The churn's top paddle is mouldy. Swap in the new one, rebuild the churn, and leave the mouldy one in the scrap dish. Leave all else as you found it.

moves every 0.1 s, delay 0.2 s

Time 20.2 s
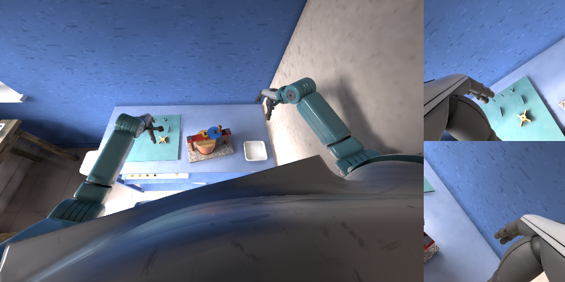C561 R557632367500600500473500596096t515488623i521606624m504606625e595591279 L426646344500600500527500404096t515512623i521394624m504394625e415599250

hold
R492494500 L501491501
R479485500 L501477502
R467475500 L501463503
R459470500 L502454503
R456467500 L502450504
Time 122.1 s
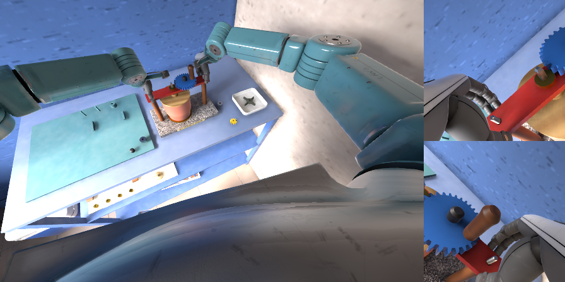C561 R487607390500600500454500589038t515520624i524573625m507573625e557548326 L434607363500600500546500411038t515479624i524426625m506426625e401540285

R500494500i499501500m500501500 L500493500i500499500m500499500
R501486500t500499500i499501500m500501500 L499486499t500501500i500499500m500499500
R507477501t500497500i500504500m500504500 L494480492t500503500i500497500m500497500
R515475502t500496500i500503500m500502500 L488481483t500504500i500498500m500498500
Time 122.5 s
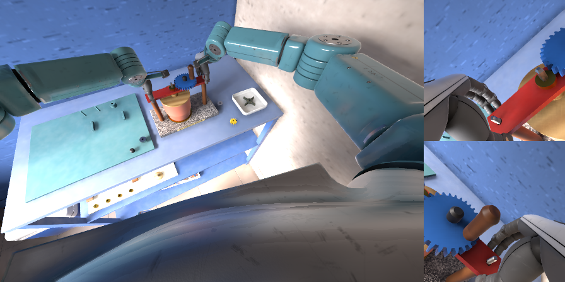C561 R487607390500600500454500589042t515518624i524575625m507575625e557548326 L434606363500600500547500412042t515481624i524425625m506424625e401539285

R529488506t500498500i500501500 L480494471500501500500t500502500i500500501m500501500
R540509508500501500500t500501500i500499500 L474511462i500501500m500501500e465499473
R537531508 L472526460t500499500
R527545506e511516494 L474533464499500500500
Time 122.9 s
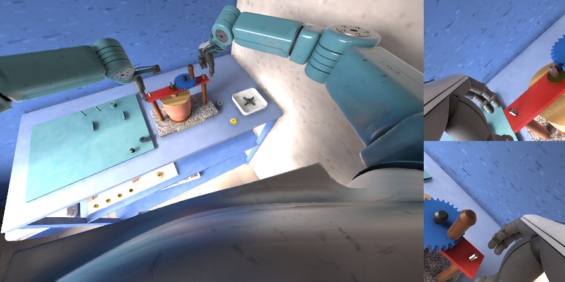C561 R494599392500600500454500589047t515515624i523578625m507577625e563544326 L429600356500600501546501411047t515484624i524422625m506422625e392536280

R517553504 L478542469
R510555502 L483548476
R506556501 L489552483e497526490
R504553501501501500500 L492552489e503524496
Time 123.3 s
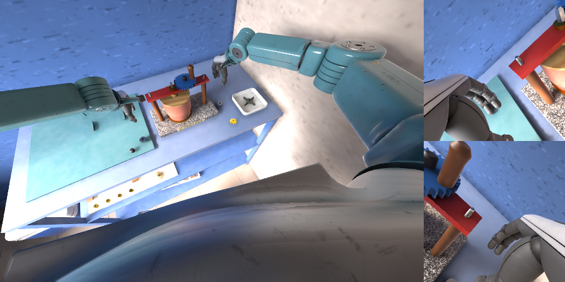C561 R507616394500600500455500589046t515516624i523577625m507577625e569551324 L418614341500600500546500411045t515483624i524424625m506423625e381541269

R502545500 L496545494e507522500
R501535500 L498536497500501500500e507519501
R501519500 L500520499
R500506500
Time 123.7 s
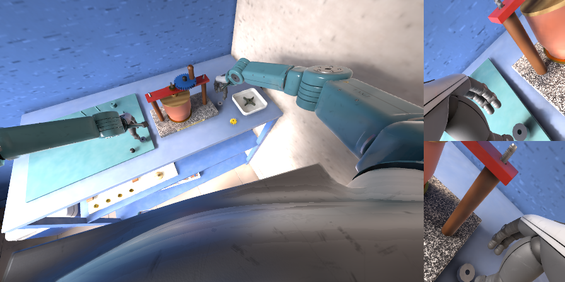C561 R509638394500600500455500589045t515517624i523577625m507577625e562562321 L414635335500600500546500411045t515483624i524424625m506423625e381552266

hold
L500500500
R500502500t500503500i500497500m499497500 L500502500t500498500i500502500m500503500
R498508496i500499500m499499500 L502509499t500497500i500501500m500501500
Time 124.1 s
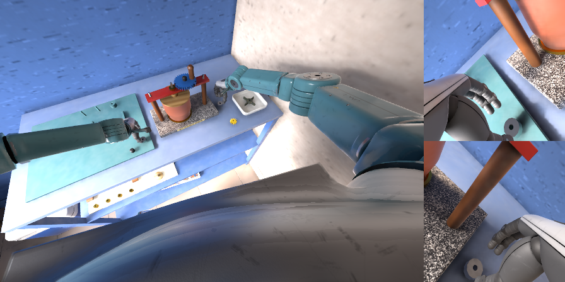C561 R509643395500600500455500590045t515517624i523577625m507577625e559565320 L414640335500600500545500411045t515483624i524424625m506423625e382554266

R497515492t500507499i500497499m500497499 L505516497t501493500i500503500m500503500
R498517493t500504500i500496500m500496500 L504517497t500496500i500504500m500504500
R500515497t500504500m500496500 L501514499t500496500i500504500m500505500
R500509500i500497501m500496501 L500508500t500497500i500504500m500505500
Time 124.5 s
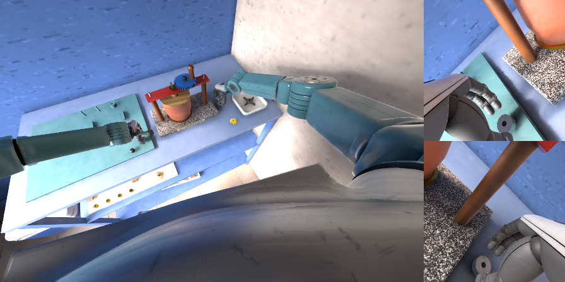C561 R508647392500600500455500589038t515521624i523574625m506574625e558567319 L415645334500600500545500411038t515479624i524426625m506426625e384557267

Rt500503500i500496500m500496500 L500503500500499500500t500496500i500504500m500505500
Rt500503500i500495500m500495500 Li500504500m500505500
Rt500504500i500494500m500495500 Lt500496500i500504500m500505500
Ri500495500m500495500 Lt500496500i500504500m500505500
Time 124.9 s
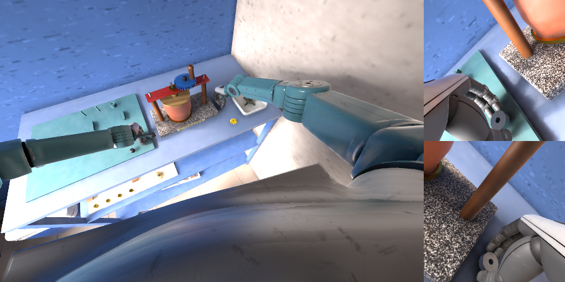C561 R508650392500600500455500589030t516524624i523569625m506569625e556569318 L416648334500600500546500411028t516475624i524431625m506432625e385559267

R500500500t500504500i500495500m500495500 Lt500501500i500504500m500499500
Rt500499500i500500499m500497500 Li500505500m500499500
R500499500t500506499i500497499m500498499 L500499500t500496499i500501500m500503499
R500493500t501513497i499494498m500496498 L500493500t501489498i499502499m500506498
